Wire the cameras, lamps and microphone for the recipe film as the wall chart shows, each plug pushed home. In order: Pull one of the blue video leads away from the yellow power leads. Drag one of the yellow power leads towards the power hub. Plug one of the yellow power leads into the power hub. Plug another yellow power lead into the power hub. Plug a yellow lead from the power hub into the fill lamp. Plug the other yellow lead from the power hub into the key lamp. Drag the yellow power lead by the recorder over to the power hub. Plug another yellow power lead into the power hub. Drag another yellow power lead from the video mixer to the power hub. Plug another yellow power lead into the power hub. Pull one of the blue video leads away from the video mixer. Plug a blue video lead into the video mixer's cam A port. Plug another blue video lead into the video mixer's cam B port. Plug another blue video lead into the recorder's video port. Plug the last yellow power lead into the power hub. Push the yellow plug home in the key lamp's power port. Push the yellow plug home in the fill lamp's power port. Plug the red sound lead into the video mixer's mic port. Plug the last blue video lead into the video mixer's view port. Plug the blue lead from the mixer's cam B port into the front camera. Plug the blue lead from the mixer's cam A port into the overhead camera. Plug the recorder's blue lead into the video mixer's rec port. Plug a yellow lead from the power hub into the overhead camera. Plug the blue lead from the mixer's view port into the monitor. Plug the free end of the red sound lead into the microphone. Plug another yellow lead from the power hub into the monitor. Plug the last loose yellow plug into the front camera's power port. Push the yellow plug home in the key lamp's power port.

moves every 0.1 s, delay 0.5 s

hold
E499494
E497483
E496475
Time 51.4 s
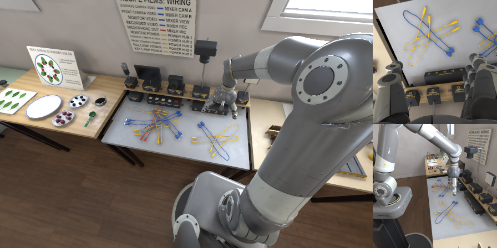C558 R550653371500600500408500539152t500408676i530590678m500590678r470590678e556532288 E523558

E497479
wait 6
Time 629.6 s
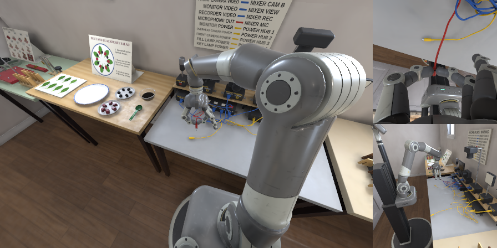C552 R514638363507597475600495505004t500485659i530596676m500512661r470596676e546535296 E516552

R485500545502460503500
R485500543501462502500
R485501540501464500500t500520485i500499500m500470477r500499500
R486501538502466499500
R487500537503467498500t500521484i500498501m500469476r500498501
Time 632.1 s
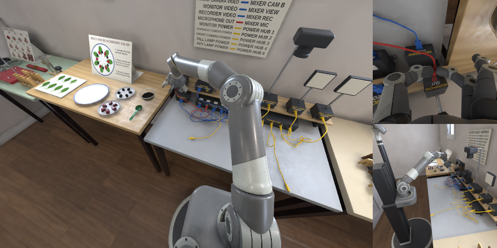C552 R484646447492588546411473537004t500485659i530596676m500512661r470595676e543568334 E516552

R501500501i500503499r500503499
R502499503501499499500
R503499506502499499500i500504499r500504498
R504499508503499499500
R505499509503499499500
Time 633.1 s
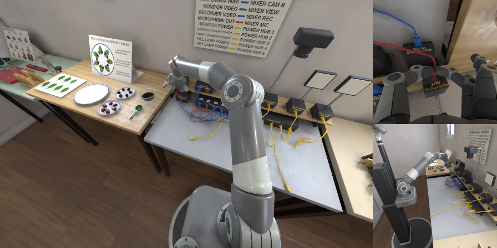C552 R486647450492587549410472534004t500485659i530594677m500512661r470593677e544568334 E516552

R501502504
R502501504t500512492i500501499m500482489r500501500
R503499505t500514490m500478486
R503499506t500516488m500475483
R503500506t500518487m500472481
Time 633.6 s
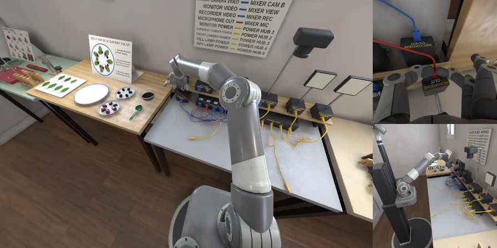C552 R487647454492586550409473532004t500485659i530594677m500512661r470594676e544571336 E516552

R504500505t500520485m500470477
R505500506501500500500t500522483m500467474
R506500508
R506500508
hold
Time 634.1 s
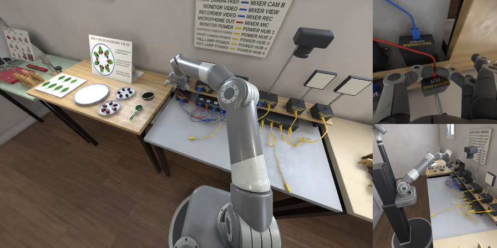C552 R487647455492586550410473533004t500485658i530595676m500512661r470595676e543572337 E516552

hold
hold
R505500505
R506500506
R507500507
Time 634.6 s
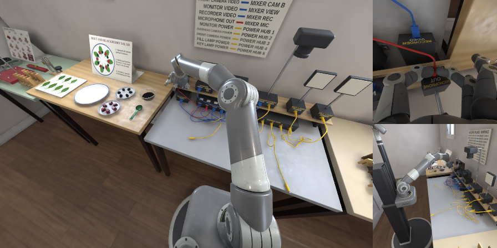C552 R488647457492586551409472532004t500486658i530595676m500513661r470595676e543573337 E516552

hold
R507500507t500521485m500466473
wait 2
R506500506
R505500505
R503500503
R502500500
R501500499
R500501498
hold
R499500498
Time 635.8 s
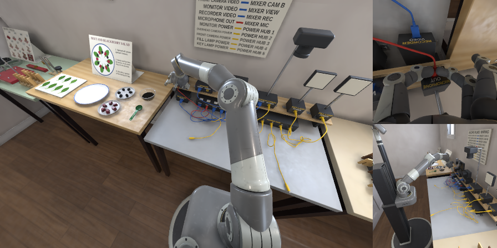C552 R488647457492586551409472532004t500485658i530595676m500512661r470595676e543573338 E516552

hold
hold
R501500501
R503500503
R505500505t500520485i500499501m500468475r500499500
R507500507
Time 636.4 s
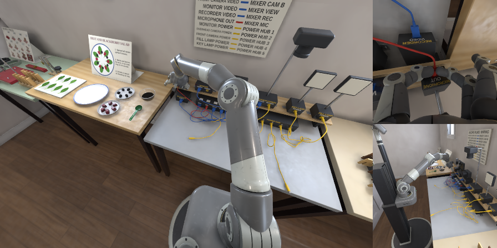C552 R488647456492586551409472532003t500485659i530595676m500512661r470595676e543572337 E516552

R508500508t500521484m500467473
hold
R505500505r500501500
R503500503
R502500502
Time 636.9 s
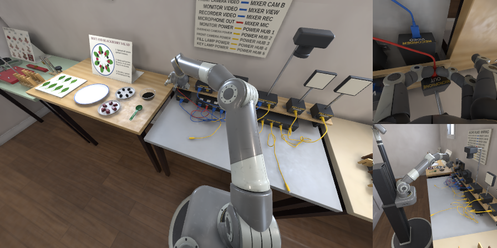C552 R488647457492586551409472532004t500485659i530595676m500512661r470594677e543573338 E516552

R501500501t500517489m500473481
R500500501t500506497m500490495
Rt500499500m500501500
Rt500498500m500502500
Rt500496500m500504500
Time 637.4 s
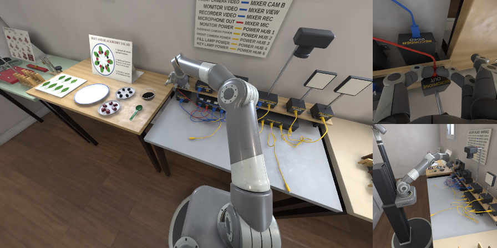C552 R488647457492586551409472532004t500485659i530594677m500512661r470595676e543573337 E516552

R500501500t500495500m500505500
Ri500515492m500506499r500514492
Ri500523487m500503499r500519489
Rt500499499i500523486r500520488
R502499500i500516489r500518488
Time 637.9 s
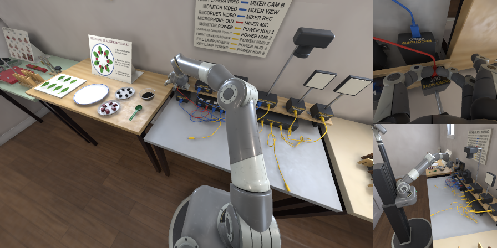C552 R488647457492586551409472532005t500484659i530594677m500513661r470595676e543573337 E516552

R501499500i500510492m500499500r500512491
R499497497i500507494r500508493
R497495493r500503497
R495492486e504489494
R493490480i500503497r500503497
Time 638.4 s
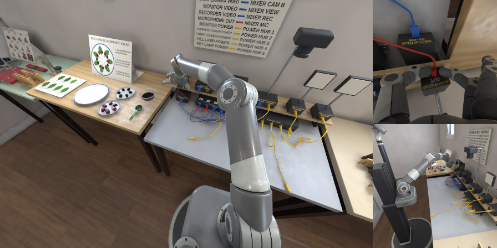C552 R488647456492586551410472532015t500480658i530615665m500518660r470613666e543573337 E516552

R492493478i500503497
R492497480r500503497
R494500485r500503497
R497500491r500506494
R498499496
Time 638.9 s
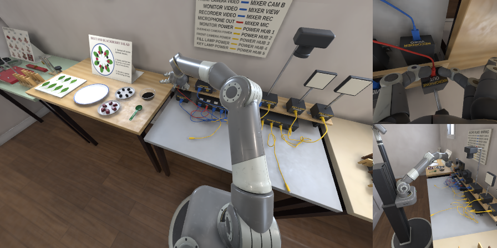C552 R486644451492586551410472532014t500480658i530622659m500517660r470620661e544568334 E516552

hold
R500500500
hold
R501500499i500503498m500499500
R501500497500498500500t500502499i500501499m500496498r500505496
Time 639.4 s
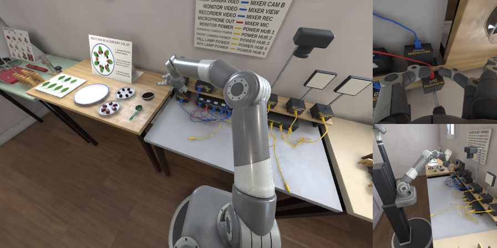C552 R483643444492585551409472532014t500480658i530622659m500517660r470618663e545563330 E516552

R503500492498495499500t500500501i500502498m500499500r500506495
R508500481491487496500t500501500r500505496e522506504
R512499470485479494500r500504496e529512508
R516499463482474492500e527514509
R514499458480471490500e518516510
R515500455480469488500r500501499e512516509
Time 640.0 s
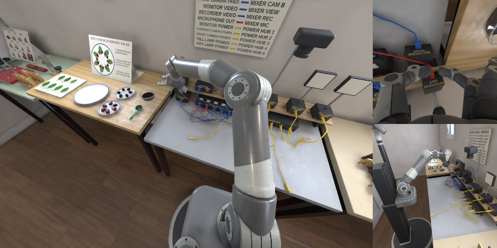C552 R483644443491586551409472531013t500480658i530623658m500517660r470619662e545562330 E516552

R519500446484463488500e518504500
R522500436489458489500e525488486
R523499435494459493500e532479476
R521500439498461498500e538479471
R519503447500465503500e544486471
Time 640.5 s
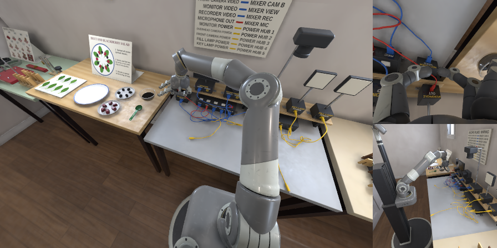C552 R489643426489597523401489497012t500481658i530624657m500516660r470624657e558567333 E516552

R517507455501471508500e549498474
R515509461502475511500e552508475
R515511462502476513500e554517476
R516520463501476517500e560531478
R516530465501477521500e559537476
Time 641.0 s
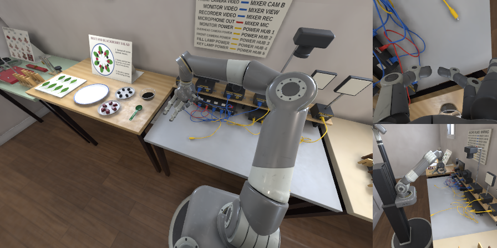C552 R500643393496600504428500430012t500481658i530624657m500516660r470625656e575561323 E516552

R512530474501483520500e549540481
R505523484500490515500e535540491
R502514493499495508500
R501506499499499503500
hold
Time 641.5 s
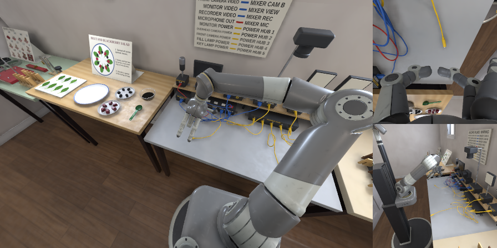C552 R509650370473596502473494404012t500481658i530624657m500516660r470625656e604566310 E516552

hold
R501502500
R501506499
R501513499
R501518499
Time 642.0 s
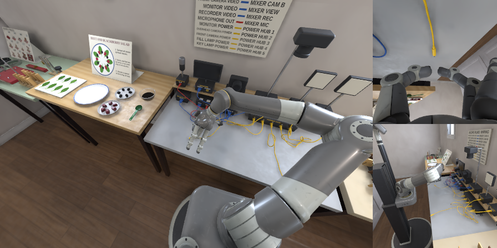C552 R511660362452588496492491401012t500481658i530624657m500516660r470625656e620582304 E516552

R500521499
R500523499
R501522500
R501520500
R500514500
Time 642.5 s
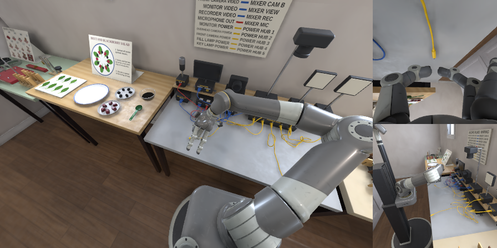C552 R512663362452588496492491401012t500481658i530624657m500516660r470625656e620583304 E516552

R500507500
R500503500
hold
Rt500499502
Rt500503502m500496500
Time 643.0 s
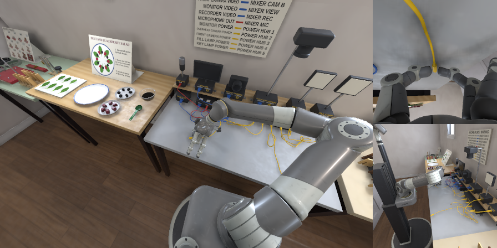C552 R512675362452588496492491401012t500481658i530624657m500516660r470625656e620587307 E516552

Rm500495500
Rt500504501m500495500
Rt500503501m500498500
R500501499t500501499i500498502m500495497r500498502
R500498499t500501499i500496503m500494496r500496504
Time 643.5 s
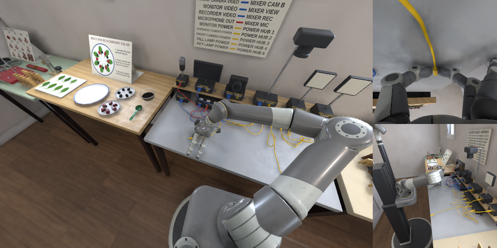C552 R512677362452588496492491401011t500482657i530624657m500516660r470625656e620588308 E516552

R500494499t500502499i500496504m500493496r500495505
R500486499m500494497
R500482500i500495504e501496496
R500485500t500504498i500496503m500493497r500498502
R500490500i500496503r500497502
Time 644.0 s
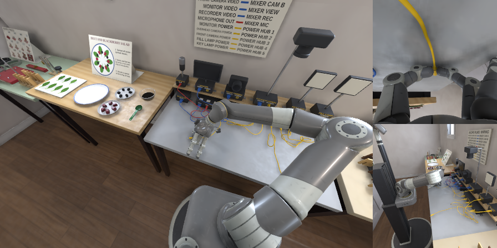C552 R512677362452588496492491401005t500485657i530624658m500513661r470624657e620588307 E516552

R500494500t500505497i500495504m500492496r500496503
Rt500506497i500494504m500491496
Rt500507496i500494504m500490495r500499500
hold
Rt500508496i500495503m500488494r500501499
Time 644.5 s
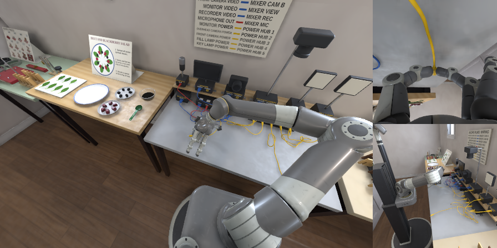C552 R512670362452588496492491401004t500484658i530617663m500512660r470620662e620586306 E516552

Rt500508495i500494504m500488493
hold
Rt500509495i500494503m500486492r500503498
R500497500500500498500
R500486500500500493500t500510494i500496502m500484491r500502499
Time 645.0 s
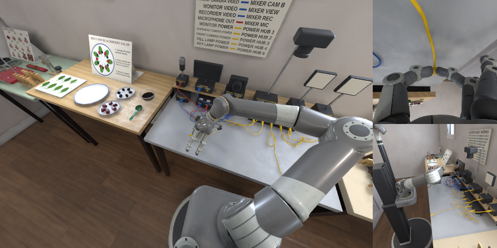C552 R512669362452588496492491401004t500484658i530610668m500512660r470609669e620585305 E516552

R499473500501501489500t500511493i500495502
R499459501502501485500i500495502m500483490r500499500
R499450502501502482500t500512493i500495502m500482489
R500449508500507481500i500499501r500499501e455451496
R501455515499513482500t500513492i500501500m500481488r500496502e453458498
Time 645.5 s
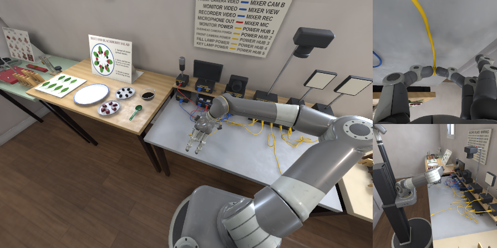C552 R512667362455589496492491401004t500484658i530602673m500512661r470609669e620584305 E516552

R505471525498521485500i500503499m500480488r500496502e456470503
R508487533498528489500i500504498m500479487r500499500e463484510
R512496541499534494500t500514491i500505497r500499500e474496515
R515499545499537498500i500505498m500478486r500499500e483503518
R516500546500538500500t500515490i500503498m500478485e488508518
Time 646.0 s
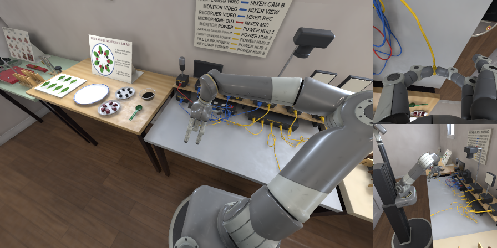C552 R513644365483599500481497402004t500485658i530597675m500512661r470609669e602559303 E516552

R516501547501539502500m500477485e492511517
R516500546504539507500e502512512
R516500545507539511500t500516489m500476483e512511505
R517501544510539514500i500500501m500475483r500499501e520509498
R517501544514538516500e523505491
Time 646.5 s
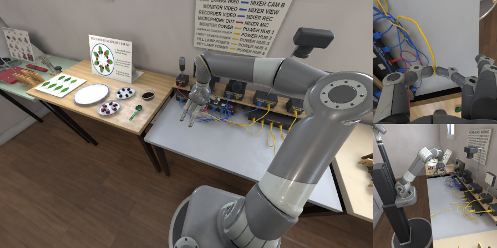C552 R519638385497600500428498430004t500485658i530603672m500512661r470604671e584552309 E516552

R515502539516534516500t500517488i500498501m500474482r500498501e523502486
R513503533518530515500e519499484
R509511526518524512500t500518488m500473481r500498501
R507520519517517510500t500518487i500499501m500472480r500498501
R504522511514510508500
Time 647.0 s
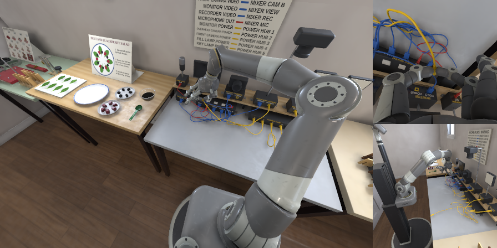C552 R527638411484597517401484498004t500485658i530604672m500512661r470604672e586558315 E516552

R502519504509505505500t500519486i500498501m500471478r500498501
R500511500
Rt500520486i500498501m500470478r500498501
R500501500t500519487i500497501m500471480r500497502
Rt500515489i500493503m500476484r500493503
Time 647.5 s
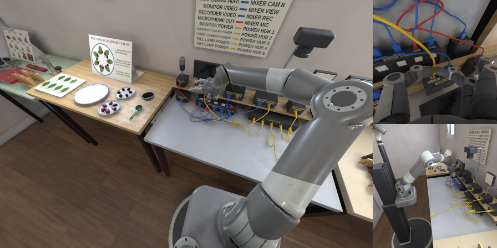C552 R533644428479582553416457534004t500485658i530602673m500512661r470601673e593557309 E516552

Rt500512492i500493503m500481488r500492504
Rt500511493m500483490r500495502
Ri500499501
R501499502r500501499
R502498506
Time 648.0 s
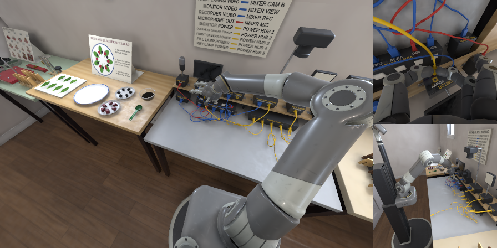C552 R533648428479579558418453533004t500485658i530598675m500512661r470598675e593556308 E516552

R503497509499499501500
R504496510i500501499r500502500
R505497510
R503498509
R502500507
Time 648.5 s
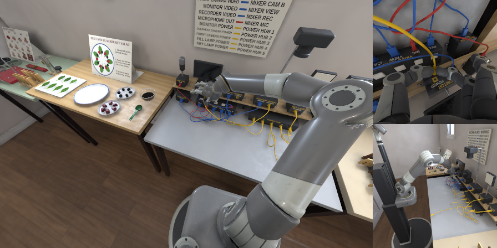C552 R533648429479578558418453533004t500485658i530593677m500512661r470592677e593556309 E516552

R502501505
R501501504500500500500
R500501503
R501501504
R502500504t500511492m500483489r500500499
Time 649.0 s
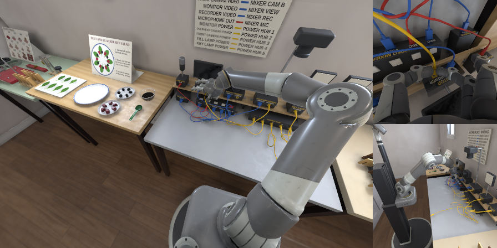C552 R535646434477579557418453533004t500485658i530594676m500512661r470595677e595561312 E516552

R502500505t500513491m500479487
R503500506t500516489m500476484
R504500506t500518487m500473481
R505500506t500519486m500470478
R505500507t500521484m500467475
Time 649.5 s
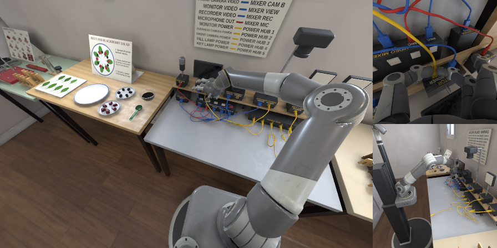C552 R536647436477579557418453533004t500485658i530594676m500512661r470595677e595562313 E516552

R505500507
hold
hold
hold
R504500504
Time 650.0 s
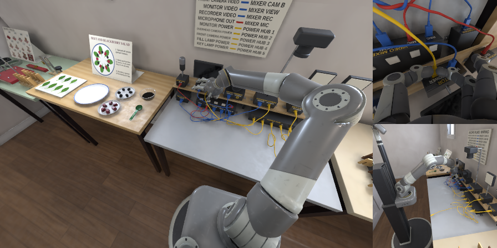C552 R536647438477579557418453533004t500485658i530594676m500512661r470595676e595563314 E516552

R504500503
R502500501
R501500500t500515490m500477485
R501500499t500504498m500494497
Rt500499500m500501500
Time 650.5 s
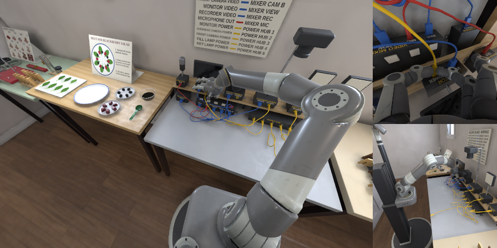C552 R537647438477579557418453533004t500485658i530594676m500512661r470595676e595564315 E516552

Rt500497500m500502500
Rt500496500m500504500
Rt500495500m500505500
Rt500498500i500514493r500514493
Ri500517491m500502499r500520489
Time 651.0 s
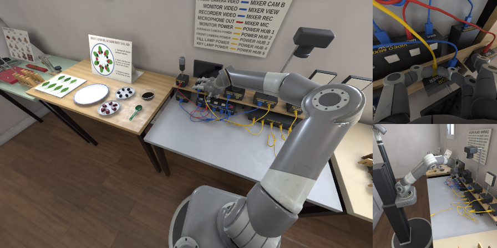C552 R537647438477579557418453533004t500485659i530594676m500512661r470595676e595563314 E516552

R499501499i500521488
R497502496i500517488r500516489
R495504494i500513490r500512491
R494504493i500509493r500510492e501499499
R494504493e501499499
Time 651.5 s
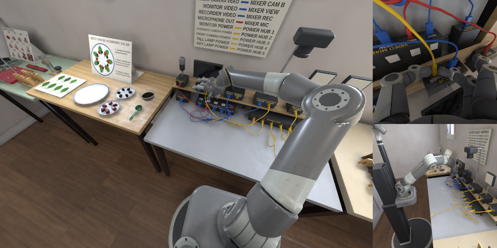C552 R537647438477579557418453533013t500481658i530600674m500517661r470601673e595563314 E516552

Re499499499
Ri500501499
hold
hold
R501498500
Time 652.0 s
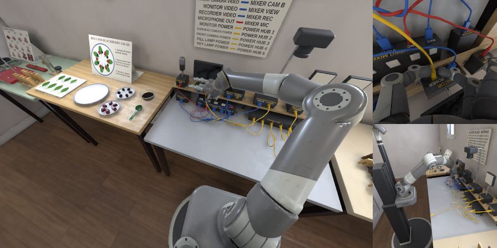C552 R535649435477579557418453533013t500481658i530623658m500517660r470623659e595563314 E516552

R502497499t500505500m500495500
hold
Rt500505500m500495500
Rt500505499m500494499
Rt500504499m500495499
Rt500503497i500499501m500494496r500499501
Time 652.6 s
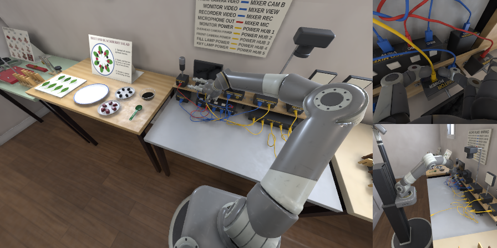C552 R534648435477579557418453533013t500481658i530625657m500517660r470624657e595562313 E516552

Rt500510492i500494505m500482488r500494505
Rt500514489i500493506m500476483r500493506
Rt500512492i500493506m500481488r500492506
Rt500511493i500492506m500484490r500492506
Ri500492506r500492506
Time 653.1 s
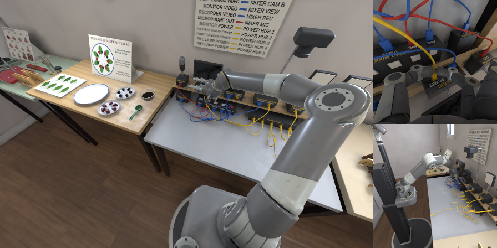C552 R535648435477579557418453533002t500486659i530625657m500512661r470624657e595562313 E516552

Ri500492506r500492505
Ri500492505r500492505
Ri500492505r500492505
R500500501i500493504r500492505
R501500503i500493504r500492505
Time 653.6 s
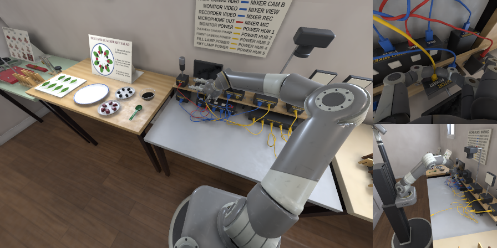C552 R535648435477579557418453533002t500486659i530617663m500511660r470616664e595562313 E516552

R501500504t500512492i500494503m500482489r500493504
R502499506t500514491i500495502m500479487
R504500507t500516489i500496502m500476484r500498501
R505500508t500518487i500496502m500474482r500499500
R506500509t500521485i500496502m500471479
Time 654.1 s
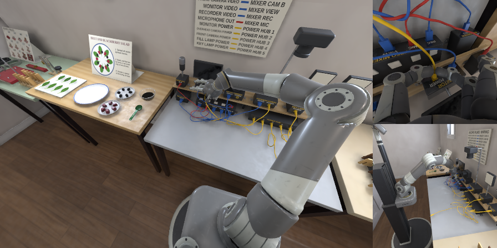C552 R535648435477579557418453533002t500486659i530605671m500511660r470604672e595562313 E516552

R507499510t500523483i500497501m500469477r500499500
R507500509r500498501
R508500510
R509500511
R510500511
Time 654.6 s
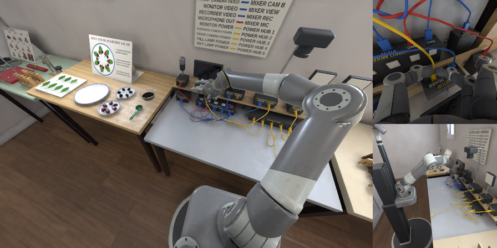C552 R535648436477579557418453533001t500485659i530598675m500510659r470597676e595563314 E516552

hold
hold
R508500510
R507500508
R504500504
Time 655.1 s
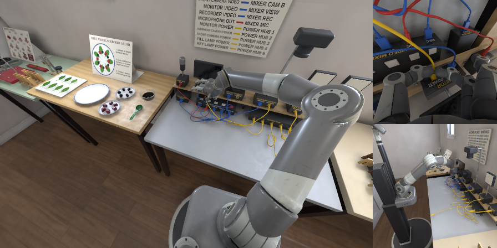C552 R535648437477579556418453533001t500485659i530595676m500510658r470595676e595564315 E516552

R502500501
R501500499
R500500498
R500500498
R499500498
hold
